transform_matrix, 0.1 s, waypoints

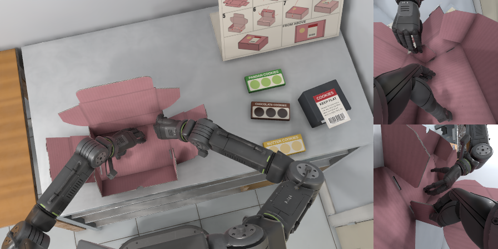R 491 -115 69, 60 -1 -80, 1 100 0, 0, tips 13 34 104, 18 44 106, 3 44 105, -9 33 98, -24 41 91. L 457 7 13, 2 -2 -100, -41 91 -3, 81, tips 12 9 102, 18 -89 104, 3 -90 105, -10 -90 102, -24 -88 86. Base. Camera 83 -88 1402, 28 -7 -96, -23 -97 0
right matrix: -0.798 0.006 0.603 0.491 0.003 1.000 -0.006 -0.115 -0.603 -0.003 -0.798 0.069; gripper: 0.000; thumb: 0.013 0.034 0.104; index: 0.018 0.044 0.106; middle: 0.003 0.044 0.105; ring: -0.009 0.033 0.098; little: -0.024 0.041 0.091
left matrix: -0.912 -0.409 0.023 0.457 -0.409 0.912 -0.023 0.007 -0.012 -0.031 -0.999 0.013; gripper: 0.081; thumb: 0.012 0.009 0.102; index: 0.018 -0.089 0.104; middle: 0.003 -0.090 0.105; ring: -0.010 -0.090 0.102; little: -0.024 -0.088 0.086
base: 0.000 0.000 0.000

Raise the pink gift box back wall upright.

right matrix: -0.812 0.006 0.584 0.489 0.001 1.000 -0.009 -0.116 -0.584 -0.007 -0.812 0.060; gripper: 0.001; thumb: 0.015 0.057 0.092; index: 0.016 0.029 0.098; middle: 0.004 0.038 0.101; ring: -0.012 0.044 0.104; little: -0.023 0.041 0.091
left matrix: -0.910 -0.414 0.000 0.457 -0.414 0.910 0.002 0.009 -0.001 0.002 -1.000 -0.001; thumb: 0.013 0.007 0.102; middle: 0.000 -0.088 0.107
base: 0.000 0.001 0.001
